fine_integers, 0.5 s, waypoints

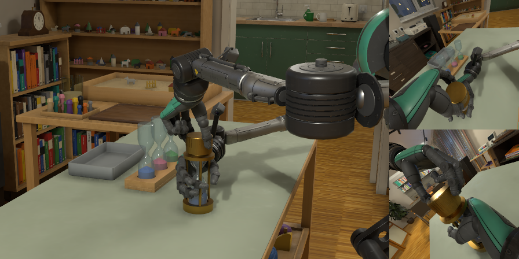R 484 -99 78, -35 91 -24, 93 36 4, 23, tips 14 30 122, 20 87 127, 5 49 125, -13 67 121, -28 71 108. L 502 -132 159, -31 -19 -93, -56 83 1, 50, tips 15 -14 124, 24 -80 125, 7 -79 125, -10 -40 63, -21 -39 56. Base. Camera 522 1044 477, -1 -97 -24, -100 1 1
48437,-9909,7766,-10494,-15827,-8704,2328,1448,2961,12248,1957,8702,12662,515,4876,12549,-1278,6692,12146,-2792,7099,10848,50176,-13177,15927,8182,-26512,1352,4997,1539,-1442,12432,2390,-7964,12520,652,-7914,12503,-968,-3986,6265,-2073,-3904,5647,0,0,0

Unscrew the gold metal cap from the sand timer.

48684,-9873,7743,-11089,-15493,-9223,763,1548,3466,12147,2057,8703,12662,507,4251,12238,-1278,6592,12146,-2789,7072,10847,49903,-13208,15920,18039,-21746,3399,3526,1630,-3341,12146,2283,-6931,12432,642,-6910,12333,-959,-4074,5729,-2102,-4023,5255,22,5,3
